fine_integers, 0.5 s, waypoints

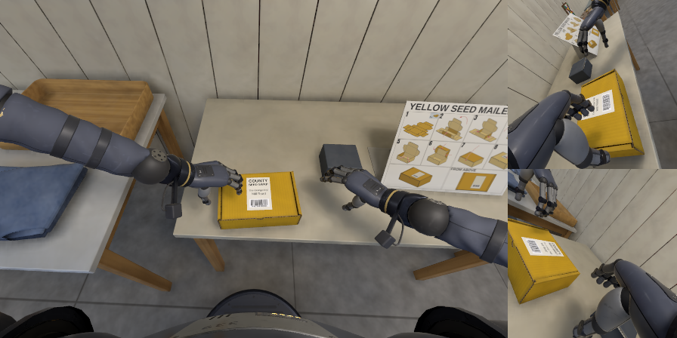R 429 -231 142, 33 26 -91, 71 56 42, 83, tips 15 -3 125, 21 98 126, 4 93 127, -13 93 123, -28 95 107. L 414 86 153, 4 -10 -99, -36 93 -10, 72, tips 15 -4 125, 21 -91 126, 4 -91 126, -12 -89 122, -29 -91 108. Base. Head 0 55. Camera 123 1 698, 57 0 -82, 0 -100 0
42903,-23117,14194,12616,26107,5764,8330,1469,-276,12510,2113,9780,12611,375,9328,12656,-1260,9273,12257,-2770,9491,10707,41376,8585,15267,-5744,30612,-1580,7164,1492,-418,12469,2084,-9107,12564,386,-9058,12581,-1244,-8882,12219,-2902,-9145,10836,0,0,0,3,9607

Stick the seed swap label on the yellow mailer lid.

42882,-23166,14186,12619,26103,5762,9600,1479,-1220,12273,2114,10570,12388,390,10600,12502,-1261,10647,12147,-2777,10445,10206,42253,18058,17336,-8407,29687,-2388,9592,1494,1180,12311,2083,-10569,12457,387,-10626,12573,-1248,-10662,12172,-2749,-10377,10275,0,0,1,11,9608
